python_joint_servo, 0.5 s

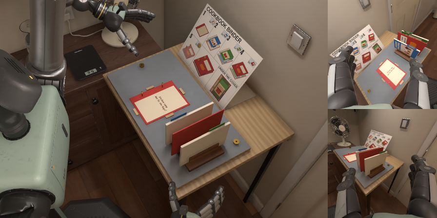R joints 12 52 -5 126 -46 12 140, 509 -114 287, 40 90 -16, 90 -36 22, 126, tips 0 -75 145, 23 74 147, 0 74 147, -23 74 147. L joints 164 -1 91 139 84 19 -164, 386 432 427, 82 -18 -54, -39 -87 -29, 126, tips 0 76 145, 23 -74 147, 0 -74 147, -23 -74 147. Torso joints 753. Base. Camera 382 -471 1195, 5 59 -81, 100 -9 0
right.servo_j([0.208, 0.913, -0.079, 2.204, -0.811, 0.212, 2.449])
right.gripper.move(0.126)
right.move_thumb(0.000, -0.075, 0.145)
right.move_index(0.023, 0.074, 0.147)
right.move_middle(0.000, 0.074, 0.147)
right.move_ring(-0.023, 0.074, 0.147)
left.servo_j([2.857, -0.024, 1.588, 2.429, 1.461, 0.323, -2.866])
left.gripper.move(0.126)
left.move_thumb(0.000, 0.076, 0.145)
left.move_index(0.023, -0.074, 0.147)
left.move_middle(0.000, -0.074, 0.147)
left.move_ring(-0.023, -0.074, 0.147)
torso.move(0.753)
base.move(0.000, 0.000, 0.000)

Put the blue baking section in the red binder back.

right.servo_j([0.205, 0.913, -0.075, 2.226, -0.810, 0.198, 2.460])
left.servo_j([2.867, -0.008, 1.574, 2.424, 1.463, 0.339, -2.876])
base.move(-0.020, 0.022, -0.007)
